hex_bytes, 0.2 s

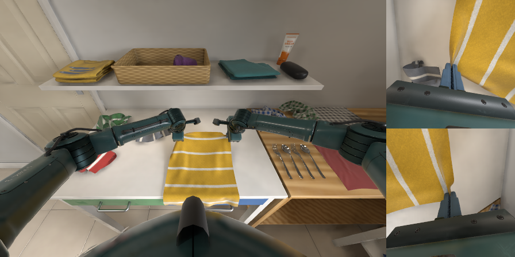R 182 503 491, 1 88 47, 0 -47 88, 2. L -66 500 492, -1 88 47, 2 47 -88, 3. Base. Head 0 43. Camera 1404, 0 68 73, 100 0 0

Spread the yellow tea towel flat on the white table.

7FD8CC8A17677FE801FD27FC72989A8B6801802FFF800800800800800
